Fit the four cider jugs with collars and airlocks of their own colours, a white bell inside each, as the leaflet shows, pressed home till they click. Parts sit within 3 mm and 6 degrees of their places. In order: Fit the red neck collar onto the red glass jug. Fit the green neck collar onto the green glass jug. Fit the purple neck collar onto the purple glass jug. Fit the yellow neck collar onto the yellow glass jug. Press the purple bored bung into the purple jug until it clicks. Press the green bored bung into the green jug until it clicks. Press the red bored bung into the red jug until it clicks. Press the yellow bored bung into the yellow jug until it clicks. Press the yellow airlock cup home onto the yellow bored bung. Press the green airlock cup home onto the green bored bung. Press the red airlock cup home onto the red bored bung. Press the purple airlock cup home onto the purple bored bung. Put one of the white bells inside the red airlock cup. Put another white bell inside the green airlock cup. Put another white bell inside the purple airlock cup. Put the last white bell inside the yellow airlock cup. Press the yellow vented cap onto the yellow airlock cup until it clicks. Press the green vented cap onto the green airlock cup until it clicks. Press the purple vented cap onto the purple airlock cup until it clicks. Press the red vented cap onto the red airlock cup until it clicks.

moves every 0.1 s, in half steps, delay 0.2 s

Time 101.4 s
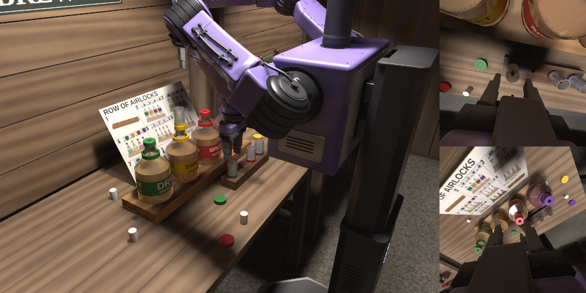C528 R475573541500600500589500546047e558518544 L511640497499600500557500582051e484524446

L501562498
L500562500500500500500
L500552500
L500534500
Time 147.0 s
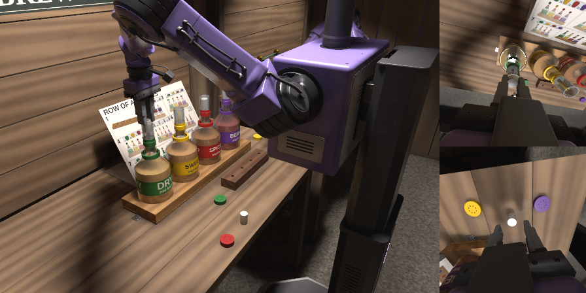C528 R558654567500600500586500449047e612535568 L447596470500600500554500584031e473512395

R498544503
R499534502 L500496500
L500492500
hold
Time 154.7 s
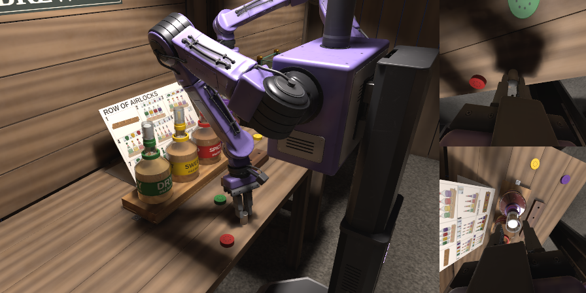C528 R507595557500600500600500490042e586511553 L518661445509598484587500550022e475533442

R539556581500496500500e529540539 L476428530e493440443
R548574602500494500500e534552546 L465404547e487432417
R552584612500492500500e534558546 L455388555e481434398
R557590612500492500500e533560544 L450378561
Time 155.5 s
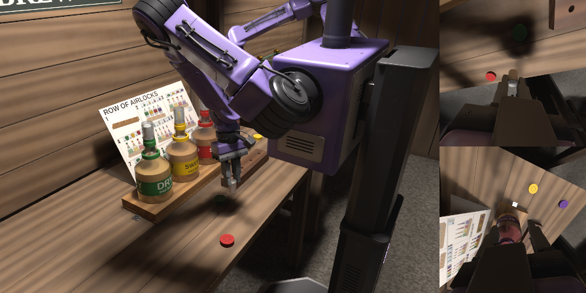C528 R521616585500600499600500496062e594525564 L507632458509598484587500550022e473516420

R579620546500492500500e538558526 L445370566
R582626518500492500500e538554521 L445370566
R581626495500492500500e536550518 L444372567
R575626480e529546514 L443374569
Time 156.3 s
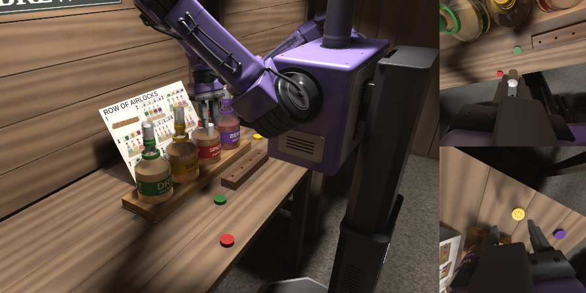C528 R542652589500600500600500503062e602540570 L490594478509598484587500550022e477508410

Re494512503 L427392578500502500500
L422410578
R500504500 L418434578
L414470576
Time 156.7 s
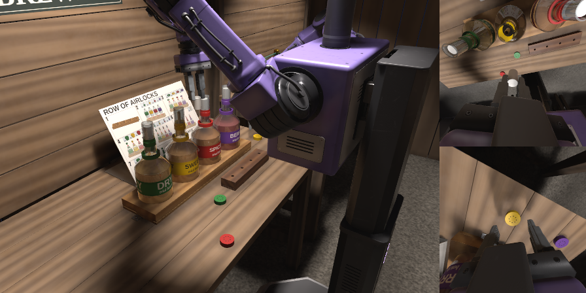C528 R543656588500600500600500503062e602543571 L481580488510598484587500549022e480507416

L417504571
L433530554
L455542536e484540541
L476536519
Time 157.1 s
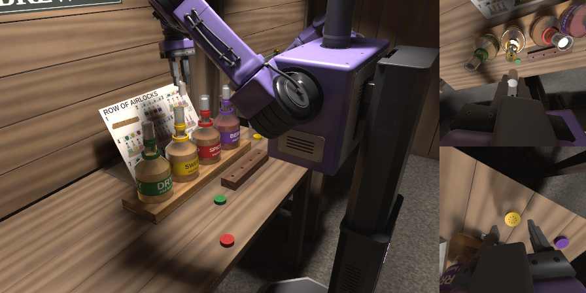C528 R543656588499600500600501503062e601543571 L468578500510598483587500549022e480512427

R501498498 L489524508
L496512503
hold
hold
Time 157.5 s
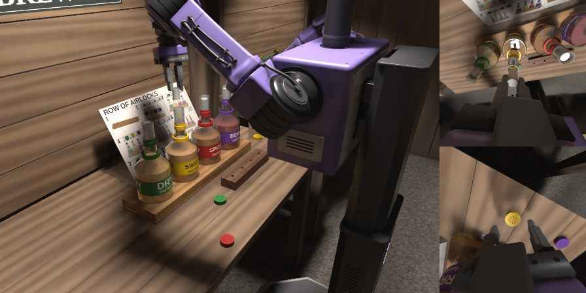C528 R543656588499600500600501503062e601543571 L466582501509598484587500549022e478515429

hold
hold
L506514490
L512528482
L512550479
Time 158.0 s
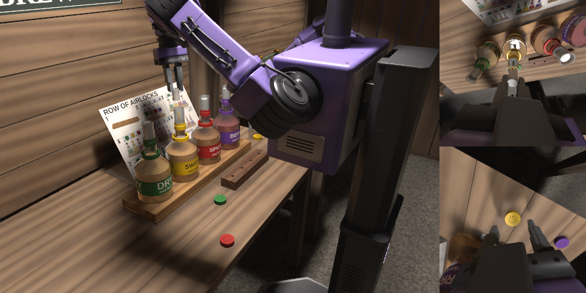C528 R543656588499600500600501503062e601543571 L466582501509598484587500549022e478515429

L509564484
L505564491
L502556497
L500536500
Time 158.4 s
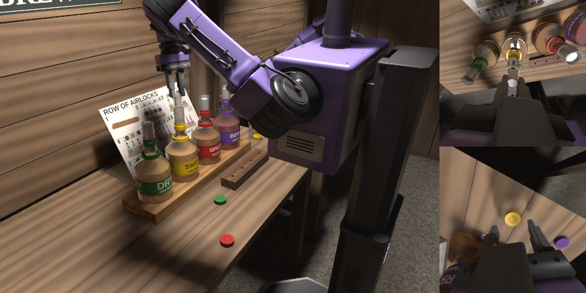C528 R543656588499600500600501503062e601543571 L467589499509598484587500549022e476516428

hold
hold
hold
hold
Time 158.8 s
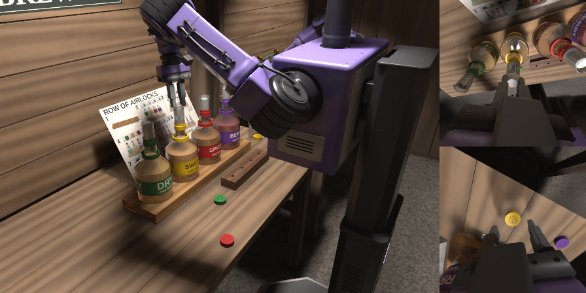C528 R543656588499600500600501503062e601543571 L468595499509598484587500549022e475518428

R499510502 L500500500500500500521
R499524502
R498544503
R501558503
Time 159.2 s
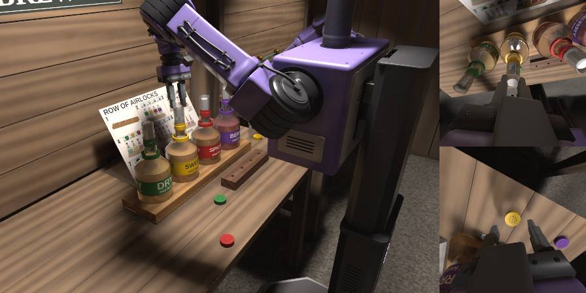C528 R543657588500600500600500503062e601543571 L468595499509598484587500549043e475518428

R501560503e472534505 L500496500
R500550500e477530503 L500492500
R500532500500500500500e487520502
Re490512501
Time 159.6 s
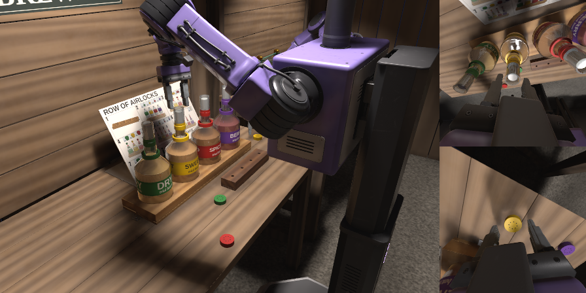C528 R543665589500600500600500503062e596548572 L468595499509598484587500549043e475517428

R500506500
hold
hold
R500500500500500500460
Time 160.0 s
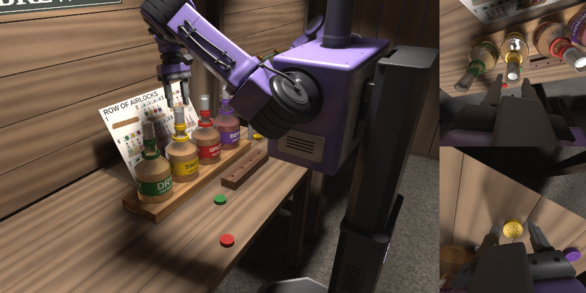C528 R543668588500600500600500503062e595549572 L468594499509598484587500549043e476517428

R500500500500500500460 L500498500
R500498500500500500460
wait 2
R500498500500500500460
hold
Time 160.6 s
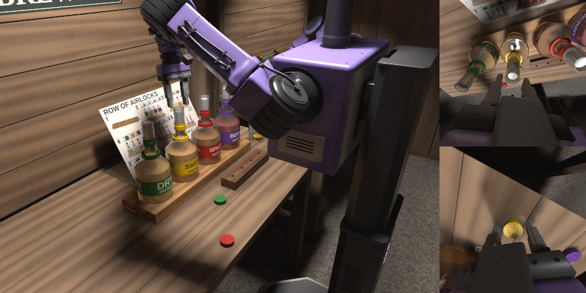C528 R543668589500600500600500503040e595549572 L468594499509598484587500549043e476517428

hold
R501490498 L508506490
R499476493 L516516479502500501520e491498479
R498448478 L533536457503502502500e487492458
R496422459e534450492 L549556436505504503500e481492444
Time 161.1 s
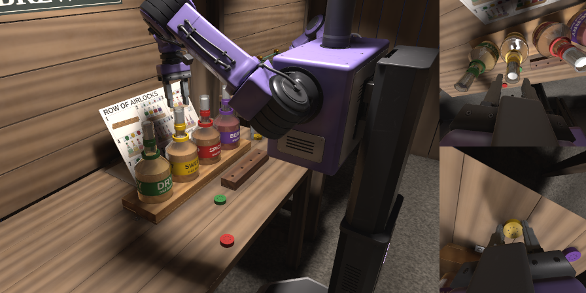C528 R543666588500600500600500503040e596548572 L469595497509598484587500549063e475517427

R494398437e542436487 L561574419507506504500
R493382423e547426481 L569584413510508503500
R492374415e545426477 L572590412510508503500
R491372413e545426472 L572592412510508503500
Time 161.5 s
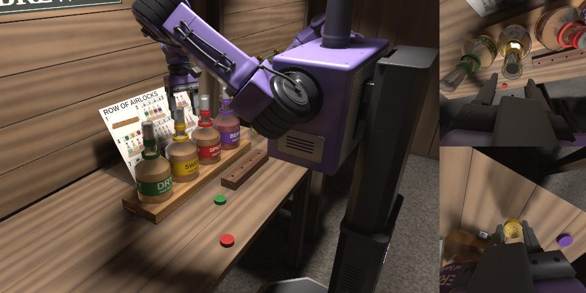C528 R542654581499600500600501503040e601540570 L476604488507599486588500547063e473516419

R492372411e540428470 L572596416510508503500
R491372410e533428466 L572602424510508503500
R484372409e523428463 L571608434510508503500
R476374407e511430460 L569616447510508503500
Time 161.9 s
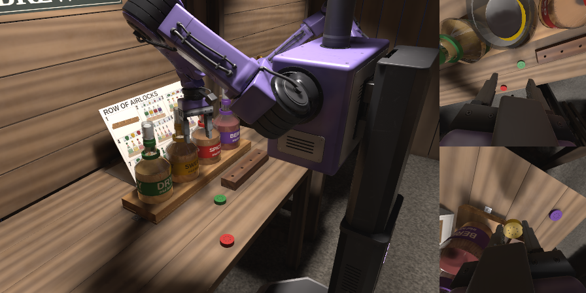C528 R541635569499600500600501503040e608529566 L486618476504600491590500543063e471516413

R466378405e496430459 L560624470510508503500
R457382405e480432457 L553630491510508503500
R443388404e463432456 L542630507510508503500
R433394403e447434455 L532624513510508503500
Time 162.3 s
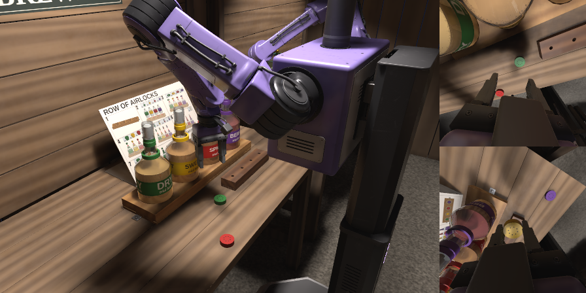C528 R537616555499600500600501503040e609518560 L496636470502600496592500540063e470520420

R421402403e432438453 L520604513
R412408403498498499500e423444450 L511580509
R403416403e412452449 L504548505
R396424403e405460445
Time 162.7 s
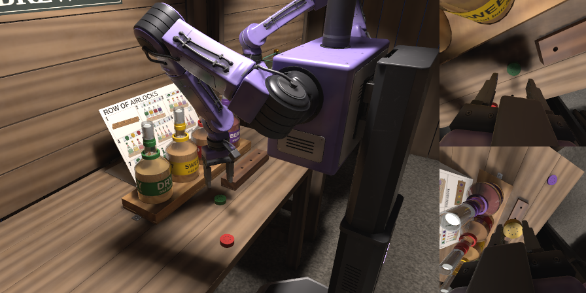C528 R525600540500600501600500503040e600508553 L500654471500600499593500537063e471529433

R388430405e399468444
R382438407e395478442 L500502500
R377442409e392486440
R373448411e389496436
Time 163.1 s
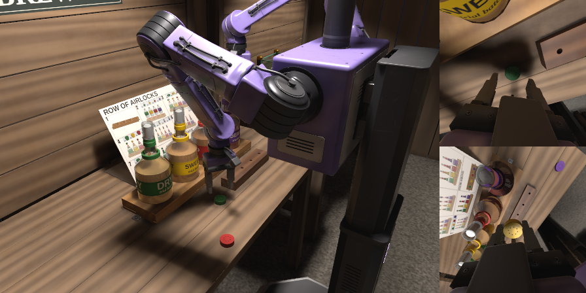C528 R511590528501600501600499504040e586503545 L500656472500600500593500536063e471531435

R371454410e388504433 L500500500
R369460411e388514431
R369466411e386526425
R369476411e387538423
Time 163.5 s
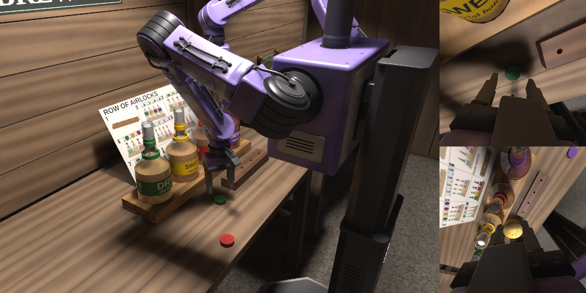C528 R492583515501600500600499504040e569502535 L500656472500600500593500536063e471531435

R377496416e391548425
R390516423e401556431
R417534443e424550451
R447542464
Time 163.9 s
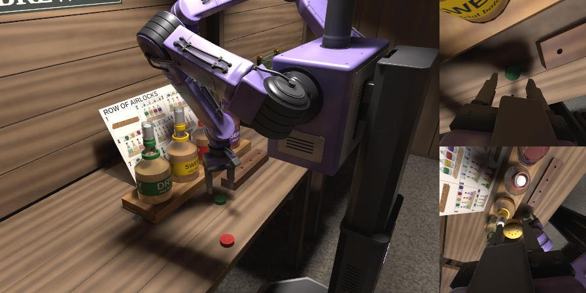C528 R474581503501600500600499504040e553508524 L500656471500600500593500536063e471531435

R474536481
R490524492
R497512498
R498506499
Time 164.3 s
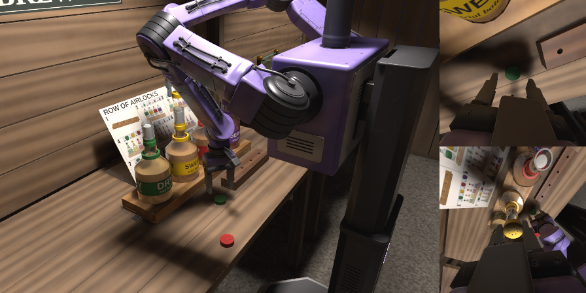C528 R467586499500600500600500504040e547513520 L500656472500600500593500536063e471531435

hold
hold
hold
hold
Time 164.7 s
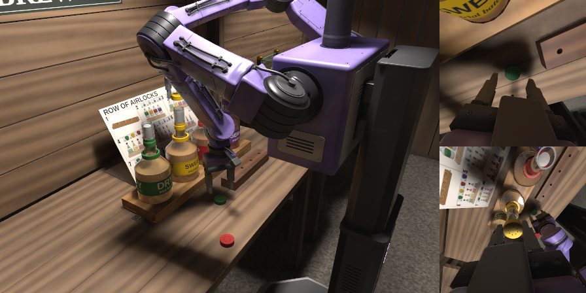C528 R467587499500600500600500504040e546514520 L500656471500600500593500536063e471531435

R501502498506500501500
R501506498513500501500
R499514497524500502500
R499522497533500502500
R499530497534500501500
R499534497530500500500
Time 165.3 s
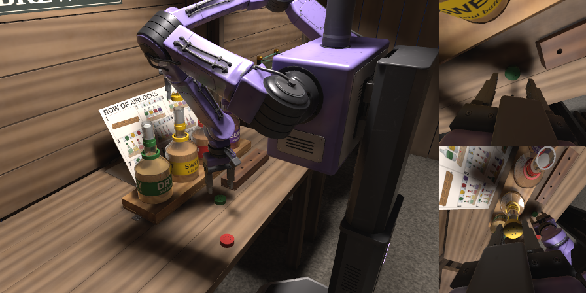C528 R467588498500600507600500504040e546513516 L500656472500600500593500536063e471531435

R500534500521500500500
R500530500
R500522504
R501512507
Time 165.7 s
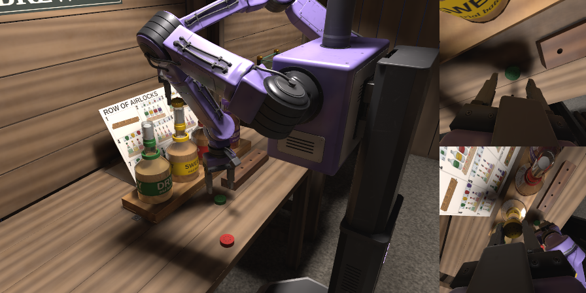C528 R467593498499598522600500504040e544513509 L500656471500600500593500536063e471531435

R500506509498500499500
R501502507496500500500
R501504507484500500500
R500506504475500500500e506510551
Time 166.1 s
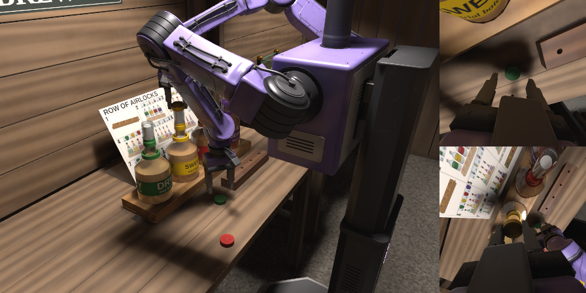C528 R467595499500598522600500504040e543514509 L500656471500600500593500536063e471531435

R501506503466500499500
R499506502464500498500
R500504500472500501500
hold
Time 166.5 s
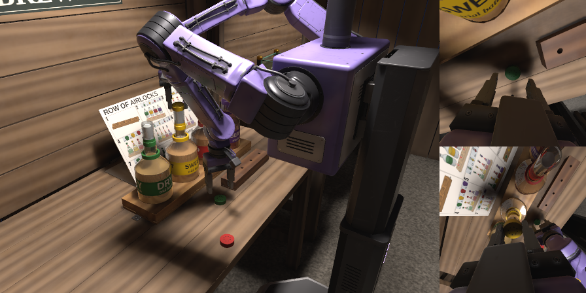C528 R467596499500599510600500504040e544515517 L500656471500600500593500536063e471532435

R498500499493500501500
R498500499
hold
hold
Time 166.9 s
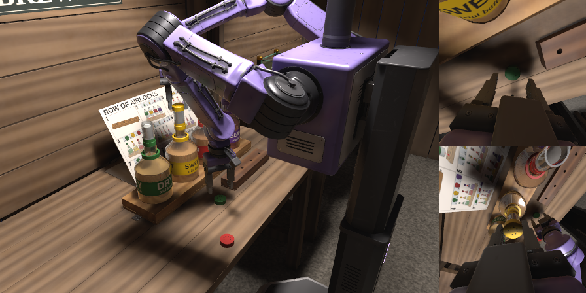C528 R467596499500600501600500504040e545516520 L500656471500600500593500536063e471532435

R500506500
R500514500
R500520500
R500522500
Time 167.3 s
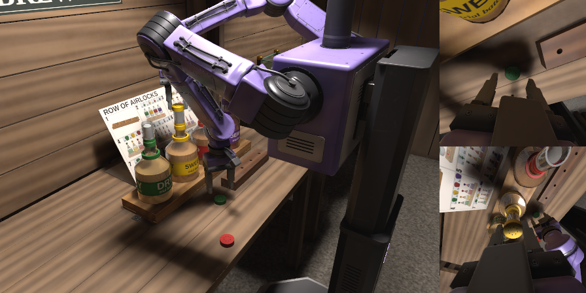C528 R467597499500600500600500504040e544517520 L500656472500600500593500536063e471532435

R500520500
R500524500
R500526500
hold
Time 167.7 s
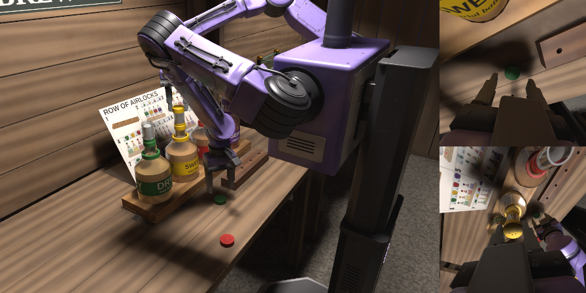C528 R467598499499600500600501504040e544517520 L500656471500600500593500536063e471532435

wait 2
R498514499
R498506499
R498500499
R500496500
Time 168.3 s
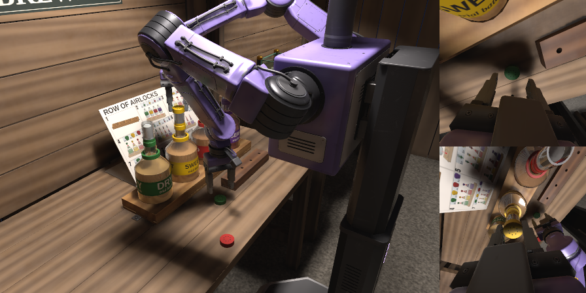C528 R467598499499600500600500504040e544517520 L500656471500600500593500536063e471532435

hold
hold
hold
R500496500500500500519 L500512500
L501526498
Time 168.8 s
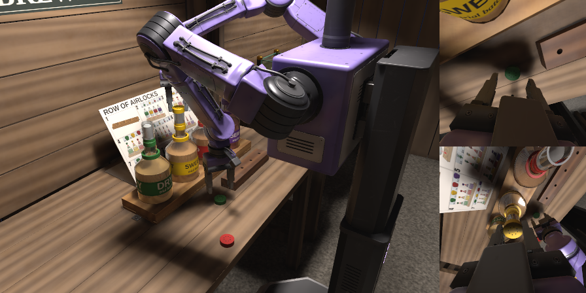C528 R467598499500600500600500504040e544517520 L500656472500600500593500536063e471532435

L501546498
R500498500 L501560498
R499492502 L500560500
R500484500 L500550500
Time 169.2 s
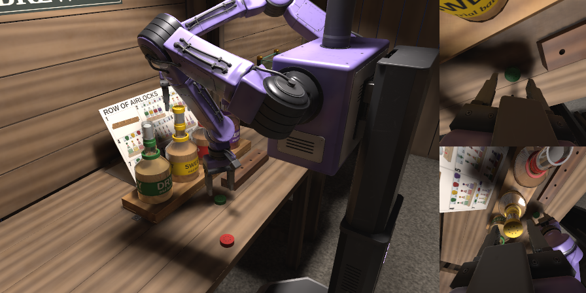C528 R467597499500600500600500504059e544517520 L500660471500600500593500537063e471535437

R500476500 L500532500
R501472498 L500518500
R500478500
hold
